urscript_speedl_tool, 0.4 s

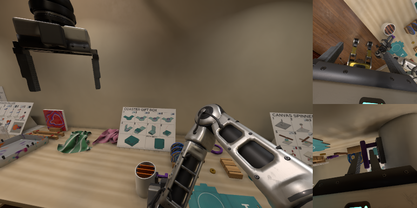R 40 430 347, 12 50 86, -99 0 14, 24. L -211 16 255, 0 100 0, 90 0 43, 110. Base. Camera 490, 0 24 97, 100 0 0

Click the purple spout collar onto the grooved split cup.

speedl(in_tool([-0.090, -0.021, -0.089, 0.00, 0.02, 0.00]), a=5) # right
rq_move(200) # right
speedl(in_tool([0.000, 0.000, 0.000, 0.00, 0.00, 0.00]), a=5) # left
rq_move(0) # left
set_base([0.000, 0.000, 0.000])
